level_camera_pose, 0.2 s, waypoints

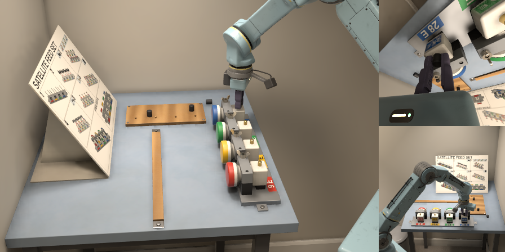R 136 608 1196, 0 100 0, -33 0 -95, 15. Base. Camera 692, 0 49 87, 100 1 0
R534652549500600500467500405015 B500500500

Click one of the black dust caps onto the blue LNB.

R534652549500600500468500405024
